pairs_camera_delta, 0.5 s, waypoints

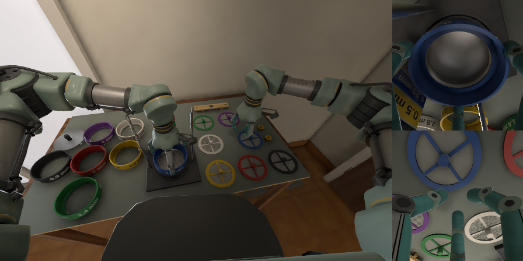R 204 1 631, 0 68 73, -78 46 -43, 30, tips 0 -23 147, 20 11 147, -20 12 147. L -95 92 532, 0 68 73, 24 71 -66, 119, tips 0 69 147, 58 -32 147, -59 -32 147. Base. Head -3 47. Camera 538, 0 -68 -73

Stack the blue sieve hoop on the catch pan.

R: position x=+20 y=+3 z=+4 rotation rx=-0.1 ry=+0.0 rz=+0.0 grip=-1 thumb thumb_x=+0 thumb_y=-1 thumb_z=+0 index index_x=+0 index_y=+0 index_z=+0 middle middle_x=+0 middle_y=+0 middle_z=+0 | L: position x=+0 y=+0 z=+0 rotation rx=+0.1 ry=+0.0 rz=-0.1 grip=-15 thumb thumb_x=+0 thumb_y=-22 thumb_z=+1 index index_x=-31 index_y=+17 index_z=-1 middle middle_x=+31 middle_y=+18 middle_z=-1 | base forward=+0 left=+0 turn_left=+0.0
